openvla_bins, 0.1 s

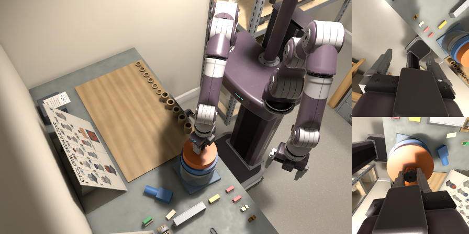R 96 116 1216, -2 57 82, -67 61 -43, 34. L 370 182 1085, -1 57 82, -90 -37 24, 94. Base. Camera 1313, 1 -57 -82

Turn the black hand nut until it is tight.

128 128 128 127 151 160 0 128 128 128 128 128 128 255 128 128 128
